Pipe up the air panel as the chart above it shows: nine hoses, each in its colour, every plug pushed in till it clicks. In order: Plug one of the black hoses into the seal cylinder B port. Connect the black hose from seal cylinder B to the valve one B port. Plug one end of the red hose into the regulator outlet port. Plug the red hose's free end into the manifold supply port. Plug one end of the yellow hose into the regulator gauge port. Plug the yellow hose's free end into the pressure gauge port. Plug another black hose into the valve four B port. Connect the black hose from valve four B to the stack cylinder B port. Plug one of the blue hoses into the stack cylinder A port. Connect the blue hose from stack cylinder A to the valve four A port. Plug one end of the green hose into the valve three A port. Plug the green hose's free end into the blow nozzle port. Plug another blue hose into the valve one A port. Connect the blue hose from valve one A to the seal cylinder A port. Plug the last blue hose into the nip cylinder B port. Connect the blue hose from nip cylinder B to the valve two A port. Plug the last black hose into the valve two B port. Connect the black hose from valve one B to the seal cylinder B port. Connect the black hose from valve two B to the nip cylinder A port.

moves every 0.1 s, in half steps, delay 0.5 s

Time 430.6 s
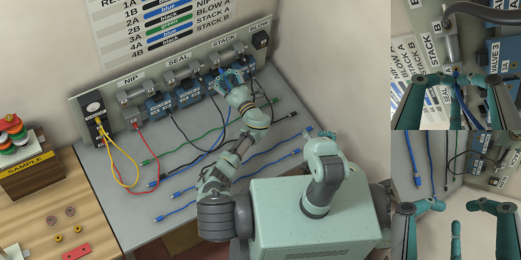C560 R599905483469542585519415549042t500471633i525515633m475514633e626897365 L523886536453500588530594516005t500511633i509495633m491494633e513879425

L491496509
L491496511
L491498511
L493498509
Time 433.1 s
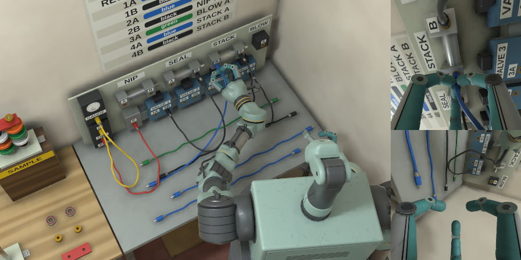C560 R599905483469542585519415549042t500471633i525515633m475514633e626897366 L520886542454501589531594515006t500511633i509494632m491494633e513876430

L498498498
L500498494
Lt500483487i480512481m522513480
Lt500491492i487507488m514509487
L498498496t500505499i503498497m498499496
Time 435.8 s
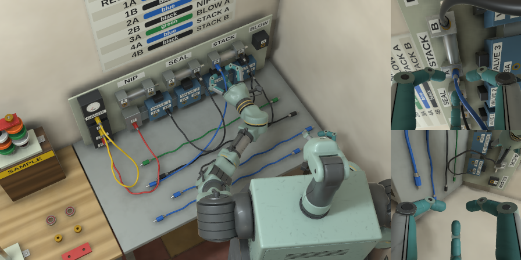C560 R599905483469542585519415549042t500471633i525515633m475514633e626897365 L522886538454501589531594515042t500529633i525485633m475485632e513878426

L524480402486526497500e443530433
L522482404486528495500e441524437
L522482407486528495500e447520441
L521484415488526495500
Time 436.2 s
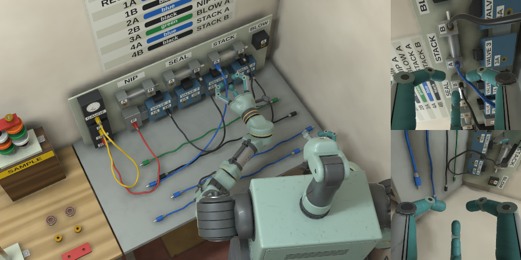C560 R599905483469542585519415549042t500471633i525515633m475514633e626897365 L528884526457504590532594512042t500529633i525485633m475485632e511884418

L516486431490522497500
L512490449492516497500
L506492470
L503496484
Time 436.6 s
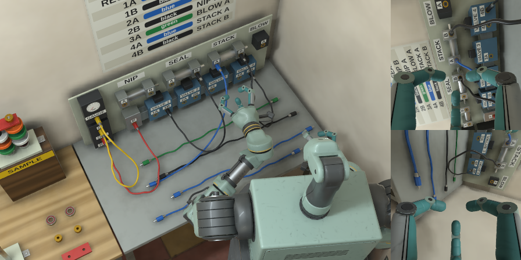C560 R599905483469542585519415549042t500471633i525515633m475514633e626897365 L532882510471512595535593499042t500529633i525485633m475485632e503890406

hold
hold
hold
R496492496502498500500t500505500i495497500m504497500 L494500496496502502500
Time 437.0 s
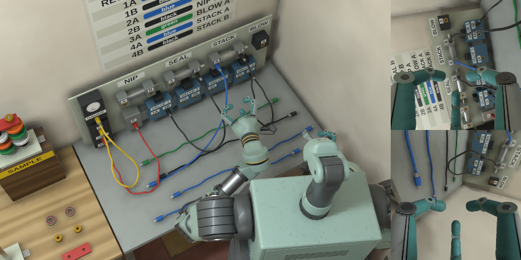C560 R599905483469542585519415549042t500471633i525515633m475514633e626897365 L535880500483518597537592490042t500529633i525485633m475485632e497892399

R495486492504496502500 L489504491490504503500
R489476485508490503500t500505500m504497500 L479512484480506504500
R486466481512486505500t500501499i498498498m502499499 L472520478469508505500
R480458476515482507500t500503498i494496496m506497497 L462526471461512505500e464492497
R480454474515480507500t500499500i498498499m502499499 L456530468455514506500e460488499
R478452474517480509500t500503498i494497497m506497497 L455530466453516508500e460486503
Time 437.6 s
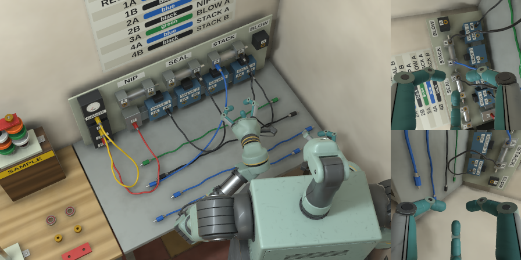C560 R599905483469542585519415549040t500472633i524514633m476514633e626897365 L535880499484519597537592489042t500529633i525485633m475485632e496892397

R476450474517480509500t500500501i503502502m498501502 L455532466451516508500e467488505
R476452474517480509500t500500501i503502502 L455532464451516508500e473488510
R478452474517480509500 L453534464449516508500e475488512
R478450474517480509500 L451536464451518510500
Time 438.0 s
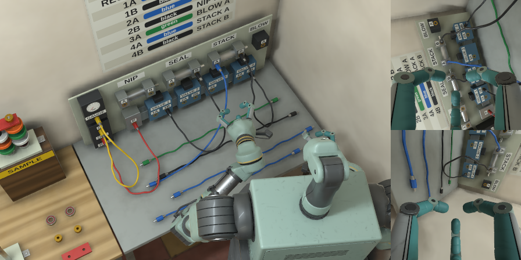C560 R596901481463537585518413546029t500477632i519511631m480511632e631896364 L532883496487532594534591474042t500529633i525486633m475485632e492892396

R478450474517480509500 L449538466451520510500
R476450474517478509500 L447544465453524508500
R478452474517478507500 L445548465455526508500
R478452474517478507500 L443552463457528508500
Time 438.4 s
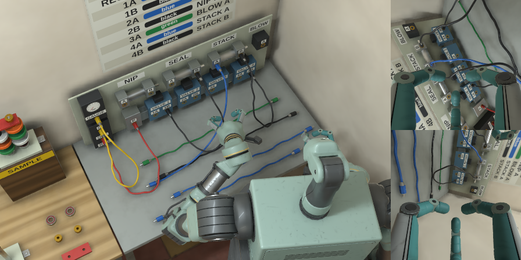C560 R593894478454528584518410540025t500478631i517510631m483510631e640894363 L525889491492552585527583452042t500529633i525486633m475485632e486890396

R478452474517480507500 L443552463457528508500
R478452474515480509500 L443552465457530506500
R480456476515482509500e546482526 L443554467457530506500
R483464483511486507500e538484525 L444556473457530508500
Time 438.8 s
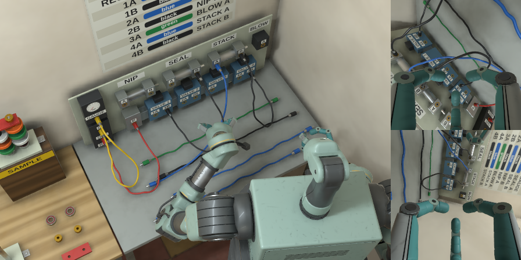C560 R589885473442517580519407533029t500477632i520511633m480511633e649892363 L516897485497575566516566427042t500529633i525486633m475485632e481887398

R487474487510490505500e526488520 L448558478459532509500
R493482491506494502500e519492516 L451558484459532511500
Re509496509 L455558490461532511500
L460556493463530511500
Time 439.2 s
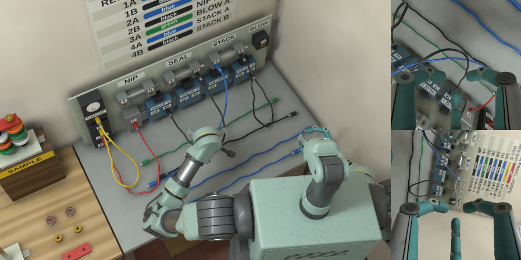C560 R585877469433507574519405526029t500477632i520511633m480511633e660888367 L507906479502588547500547412042t500529633i525486633m475485632e471883398

L464550495467528509500
L474540496473522508500
L480528496481516506500
L490514497
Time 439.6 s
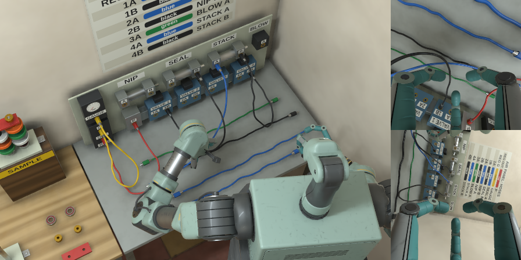C560 R582873467428501569521405522029t500477632i520511633m480511633e665886370 L499916474504597525482525405042t500529633i525486633m475485632e464878400

L494506498496504502500
hold
L500498498
hold
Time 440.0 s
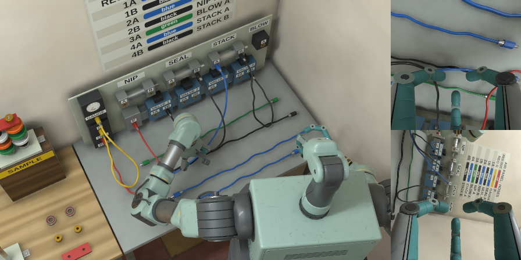C560 R582872467427500569521405522029t500477632i520511633m480511633e665886370 L493924473501600505466505406042t500529633i525486633m475485632e464875406

hold
hold
hold
hold
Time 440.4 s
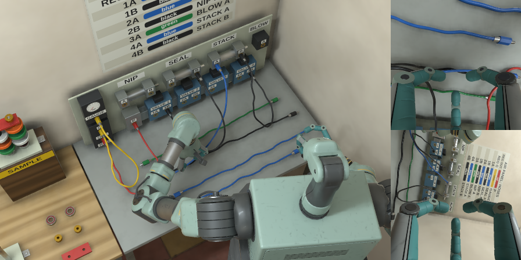C560 R582872467427500569521405522029t500477632i520511633m480511633e665886370 L491927473500600501462500407042t500529633i525486633m475485632e465875407

hold
L504508500t500499500i499501500m501501500
L506518500t500496498i496502498m504502498
L510536501t500499500i499500500m501501500
L512546501t500497499i496502499m503502499
L510550501t500499501i499500501m501501501
L508546501t500499499i498502499m502501499
L504534500t500501501i501500501m499500501
L504522500500500500500t500500501m500500501
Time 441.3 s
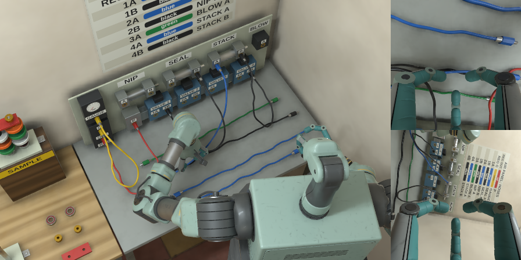C560 R582872467427500569521405522029t500477632i520511633m480511633e665886370 L491928473500600501463500407040t500528632i524486632m476486632e466875408

L502510500t500500501
L500504498
hold
Lt500496500i496502500m504502500
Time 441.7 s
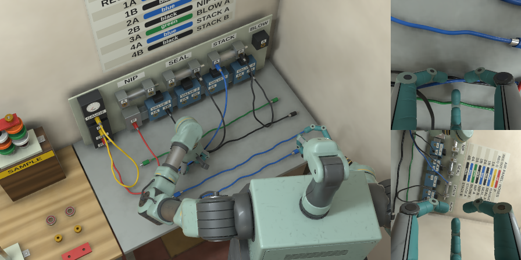C560 R582872467427500569521405522029t500477632i520511633m480511633e665886370 L493937474500600500463500407034t500525632i522487632m478487632e469878407

Lt500495500
Lt500495500i495502500m505503500
Lt500496500i495503500m505503500
Lt500497500i496503500m505503500
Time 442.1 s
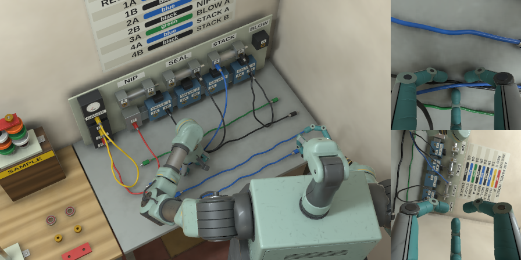C560 R582872467427500569521405522029t500477632i520511633m480511633e665886370 L493939474500600500463500407035t500526633i522487633m478487633e471879407

Lt500497500i496503500m505503500
Lt500496500i495503500m505503500
Lt500496500i495502500m505503500
Lt500496500i495502500m505503500
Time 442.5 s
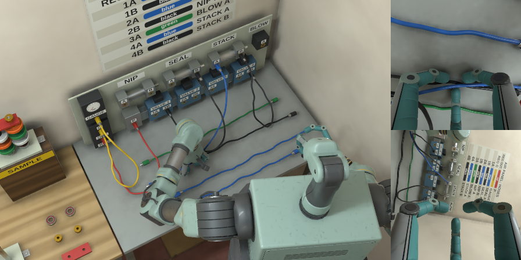C560 R582872467427500569521405522029t500477632i520511633m480511633e665886370 L493939474500600500463500407026t500521633i518489633m482490633e470879407

Lt500495500i495503500m505503500
Lt500495499i495503499m505503499
Lt500494499i494503499m501501499
L500498498t500498498i498501498m502501498
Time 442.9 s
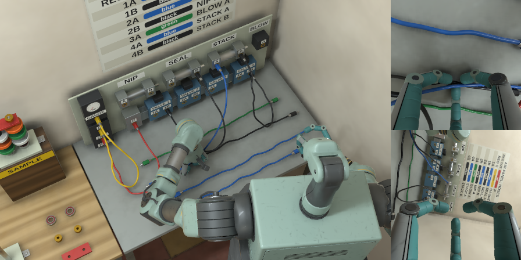C560 R582872467427500569521405522029t500477632i520511633m480511633e665886370 L493939474500600500463500407015t500517633i513493633m488493633e470879407

Lt500496497i494503496m506503496
Lt500494496i492505494m510505494
Lt500493495i490506492m512506492
Li490505493m511506493
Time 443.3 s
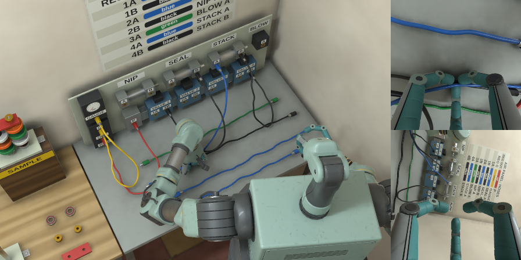C560 R582872467427500569521405522029t500477632i520511633m480511633e665886370 L493939474500600500463500407008t500513634i511494634m490495634e470879407

hold
hold
hold
hold
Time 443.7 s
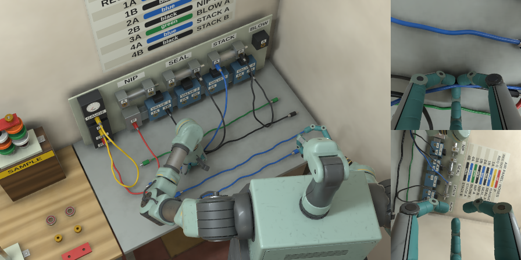C560 R582872467427500569521405522029t500477632i520511633m480511633e665886370 L493939474500600500463500407006t500512633i510495633m490495633e470879407

hold
hold
hold
hold
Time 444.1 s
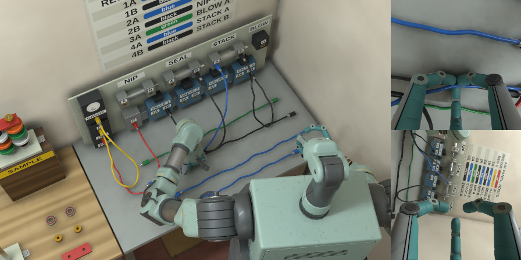C560 R582872467427500569521405522029t500477632i520511633m480511633e665886370 L493939474500600500463500407005t500511632i509496632m491495633e470879407

L502496498
L506494497
L515490493
L523488490
L534486483
L542486477
L549488470
L549490468
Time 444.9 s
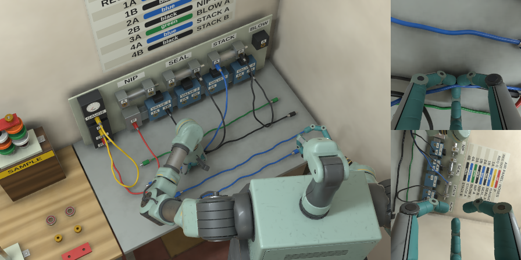C560 R582872467427500569521405522029t500477632i520511633m480511633e665886370 L494939474500600500463500407004t500511632i509496632m491495633e471879407

L543492471
L532494479
hold
hold
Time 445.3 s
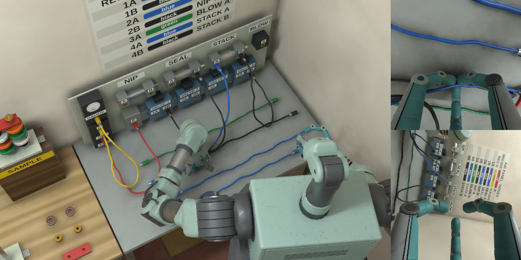C560 R582872467427500569521405522029t500477632i520511633m480511633e665886370 L497937472500600500463500407004t500511632i509496632m491495633e471879406

R500498498 L502496496
L500496498
hold
hold
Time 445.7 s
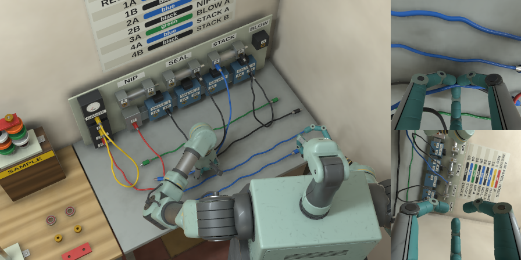C560 R582872467427500569521405522029t500477632i520511633m480511633e665886370 L505936468500600500463500407004t500511632i509496632m491495633e473881405

hold
L510498497500498500500
L522498496500496500500
L545498494500490500500e536514507
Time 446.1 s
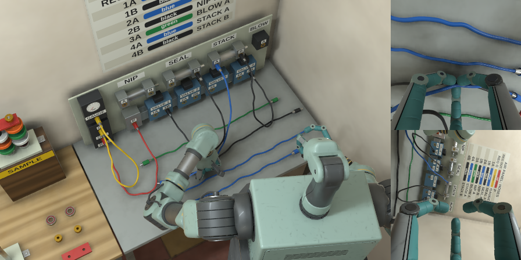C560 R582872467427500569521405522029t500477632i520511633m480511633e665886370 L506936467500600500463500407004t500511632i509496632m491495633e473881405

L561498491500486500500
L575500490500484500500
L575500488500484502500
L567500490500486500500
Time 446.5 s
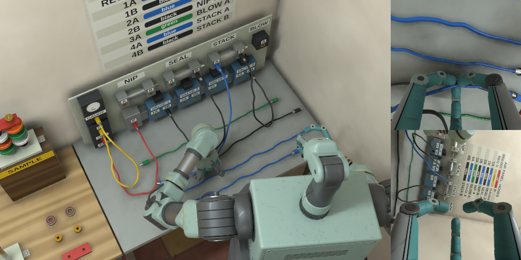C560 R582872467427500569521405522029t500477632i520511633m480511633e665886370 L506936467500600500463500407004t500511632i509496632m491495633e473881405

L551498492500490500500
L530498497500494500500t500500498i497500497m504502496
Lt500510500i508494499m493495499
Lt500517501i515490500m485491500
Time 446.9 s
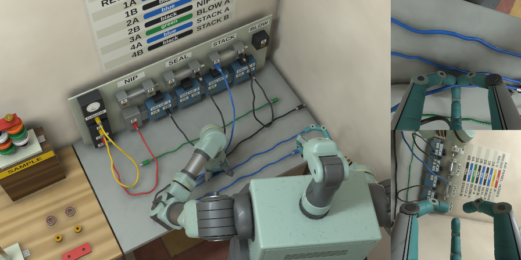C560 R582872467427500569521405522029t500477632i520511633m480511633e665886370 L514936466500600500469500405004t500511632i509497632m491495633e479884405

Lt500518502i517488501m484490501
Lt500511501i512493501
Lt500503500i505497501m495497501
Lm499499500
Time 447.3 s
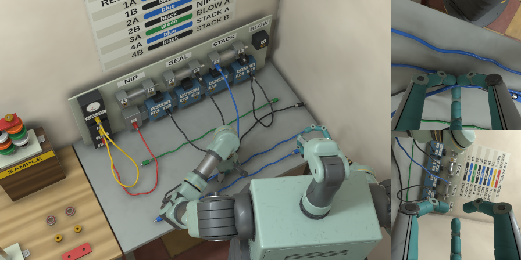C560 R582872467427500569521405522029t500477632i520511633m480511633e665886370 L523936465500600500475500403004t500511632i509497632m491495633e485885407

hold
hold
hold
hold
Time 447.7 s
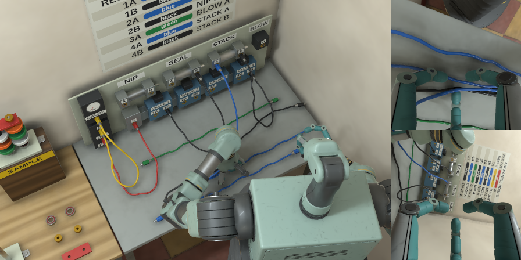C560 R582872467427500569521405522029t500477632i520511633m480511633e665886370 L524937465500600500475500403040t500529633i524486632m476486632e486886407

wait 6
L496496500498500496500
L492496505495500494500
L485494511489500489500
L481492516485500485500
L481484516487500485500
L483474513489500489500
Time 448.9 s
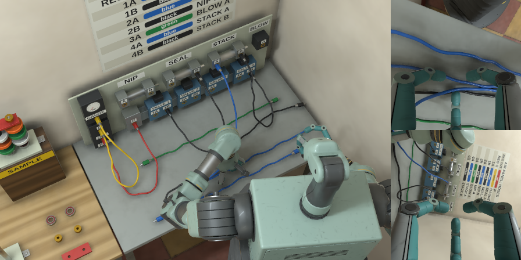C560 R582872467427500569521405522029t500477632i520511633m480511633e665886370 L524936465500600500475500403042t500529633i525486633m475485633e486886407

L490464505495500494500
L492454495498502498500
L494448479506506502500
L491444465509512509500e467490491
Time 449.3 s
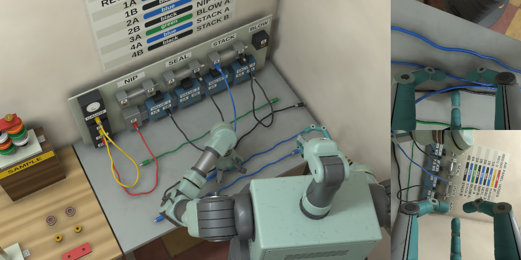C560 R582872467427500569521405522029t500477632i520511633m480511633e665886370 L523936466504600495475496403042t500529633i525486633m475486632e485884409

L490446451513516511500
L489446445513518513500
L490454451511516511500
L491464461509514509500e460478499
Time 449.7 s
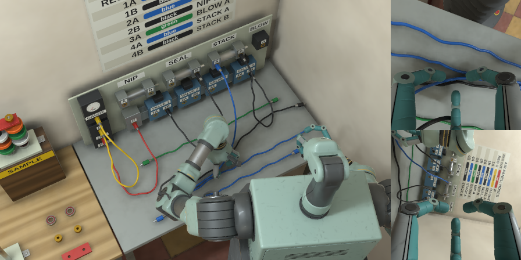C560 R582872467427500569521405522029t500477632i520511633m480511633e665886370 L521932468509599490475493403041t500529633i525486633m475486632e482881412

L496478478
hold
hold
hold
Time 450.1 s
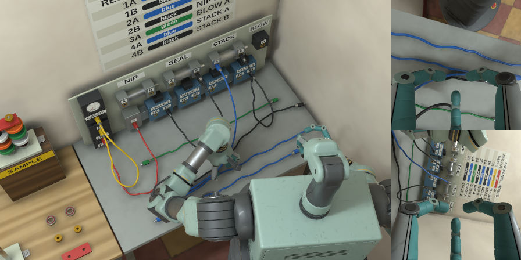C560 R582872467427500569521405522029t500477632i520511633m480511633e665886370 L519924463505600495469497405041t500529633i525486633m475485632e475880410

hold
B503501505
B512506519
L498498498 B525512538
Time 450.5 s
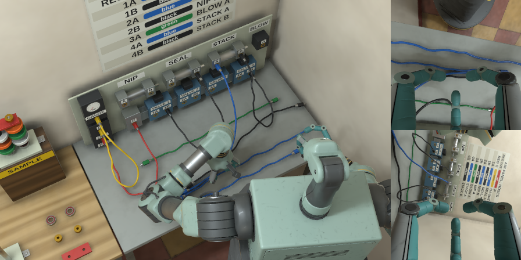C560 R582872467427500569521405522029t500477632i520511633m480511633e665886370 L518919457500600500462500407041t500529633i525486633m475485632e470877409

B534517553
B537518557
B533516550
B522510533
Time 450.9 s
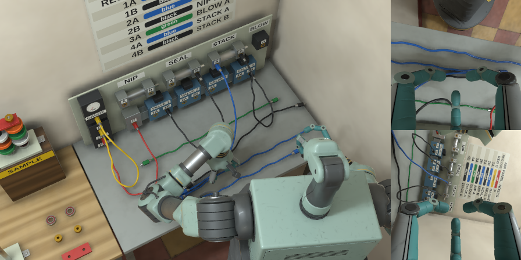C560 R581872467427500568521405522029t500477632i520511633m480511633e665886371 L517919457500600500463500407041t500529633i525486633m475485632e469877409

hold
hold
hold
hold
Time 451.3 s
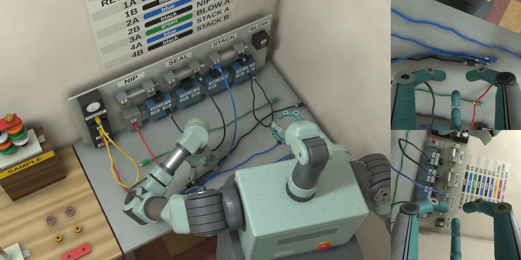C560 R558873481418500557517405525029t500477632i520511633m480511633e656886394 L496919462500600500476500403041t500529633i525486633m475485632e458877407

hold
hold
hold
hold
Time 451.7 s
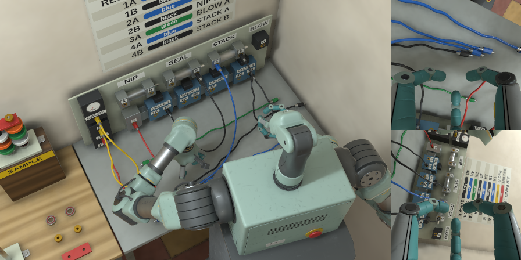C560 R552872483416500554516405525029t500477632i520511633m480511633e652885403 L491919461500600500480500402041t500529633i525486633m475485632e452877406

hold
hold
hold
hold
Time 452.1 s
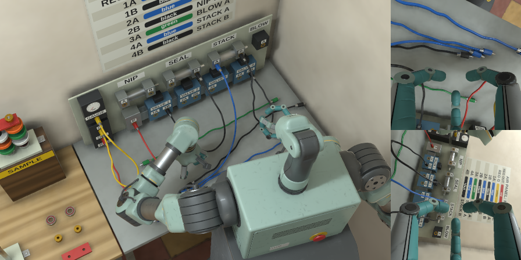C560 R552873484416500554516405526029t500477632i520511633m480511633e652886404 L491919462500600500480500402041t500529633i525486633m475485632e453877406

hold
L494506486500508500500t500503500i502498500m497499500
L488516470499516502500
L478532446501528504500m498499500
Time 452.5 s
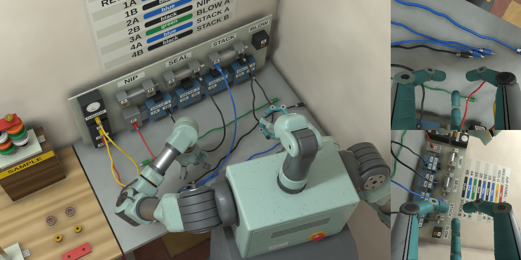C560 R553872483416500554516405525029t500477632i520511633m480511633e652886404 L491919462500600500480500402041t500529633i525486633m475485632e452877406

L471544432500536506500
L466550420500540506500i501500500
L466552420500542506500e496520401
L471550434501536504500
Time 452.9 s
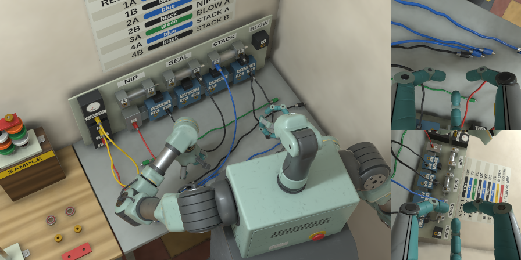C560 R552872484416500554516405526029t500477632i520511633m480511633e652886404 L491919462500600500478500402044t500530633i526485633m474485633e452877406

L478546450501526502500
L487540472499516502500
L493534488
L498526499
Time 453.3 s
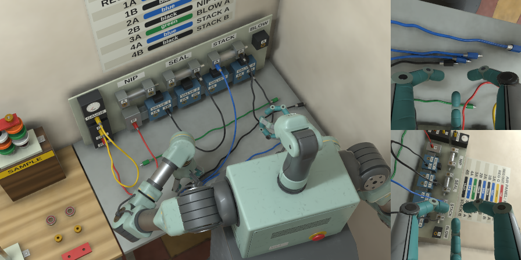C560 R553872483416500554516405525029t500477632i520511633m480511633e652886404 L486926451497600500460499408047t500532633i527484633m473484633e451880395

L498518508
L494512513
L491508516
L488506520
